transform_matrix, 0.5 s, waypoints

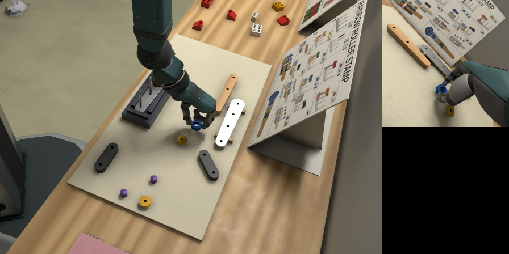R 513 -242 38, 0 0 -100, 87 -50 0, 11, tips 15 28 124, 15 66 125, 6 44 68. Base. Camera 289 -805 763, 22 59 -78, 97 -24 10
matrix: 0.496 0.869 -0.004 0.513 0.869 -0.496 0.002 -0.242 0.000 -0.005 -1.000 0.038; gripper: 0.011; thumb: 0.015 0.028 0.124; index: 0.015 0.066 0.125; middle: 0.006 0.044 0.068
base: 0.000 0.000 0.000

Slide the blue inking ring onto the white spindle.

matrix: 0.392 0.920 -0.002 0.473 0.920 -0.392 -0.001 -0.161 -0.002 -0.001 -1.000 0.094; gripper: 0.000; thumb: 0.015 0.036 0.122; index: 0.016 0.058 0.123; middle: 0.006 0.044 0.064
